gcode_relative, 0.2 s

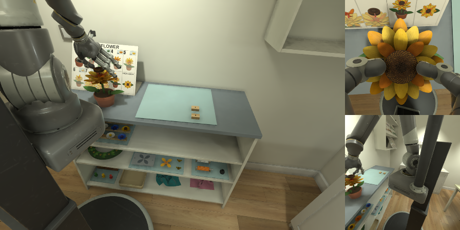R 474 250 218, 41 8 -91, 24 -97 2, 42, tips 0 -36 159, 30 95 176, 0 30 160, -30 94 177. Base. Camera -149 -453 608, 72 31 -62, 44 -90 5

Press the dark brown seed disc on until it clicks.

G91 G1 X0.0 Y0.0 Z0.0 A0.0 B0.0 C0.0 S27.8
M100 (thumb) 0.0 2.3 -2.3
M100 (middle) 0.0 -2.7 -0.3
M100 (ring) 0.0 1.3 -0.6
